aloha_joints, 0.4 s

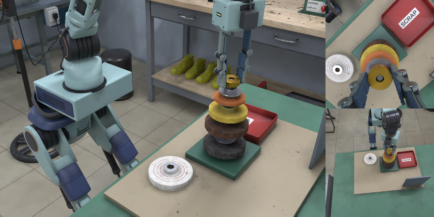R joints 20 30 34 65 -16 89 -142, 576 5 251, 0 0 -100, 46 89 0, 40. Torso joints 288. Base. Camera 922 -691 630, -53 67 -53, 78 62 0
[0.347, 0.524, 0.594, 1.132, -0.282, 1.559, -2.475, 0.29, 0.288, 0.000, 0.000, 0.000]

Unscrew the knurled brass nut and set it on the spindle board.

[0.376, 0.535, 0.648, 1.131, -0.310, 1.564, -2.753, 0.23, 0.289, 0.000, 0.000, 0.000]
